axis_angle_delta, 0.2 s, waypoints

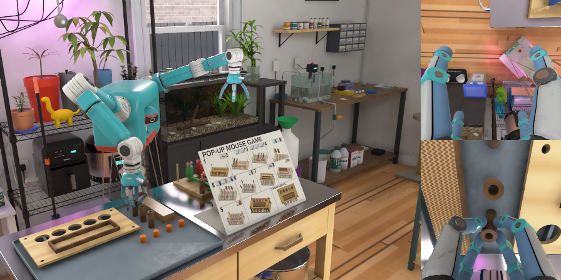R 202 -640 973, -1 0 -100, -100 -3 1, 18, tips 0 -17 123, 14 0 124, 0 15 124, -18 0 123. L 541 94 1226, 0 0 -100, 0 -100 0, 126, tips 0 73 123, 73 0 123, 0 -73 123, -73 0 123. Base. Camera 626 -1955 1625, -10 95 -29, 100 10 -2

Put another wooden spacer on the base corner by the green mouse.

right position: 0.0 0.0 0.0; gripper: 0.2; thumb: 0.0 0.7 -0.4; index: -1.2 0.0 -0.7; middle: 0.0 -1.2 -0.7; ring: 1.1 0.0 -0.6
left position: 0.0 0.0 0.0
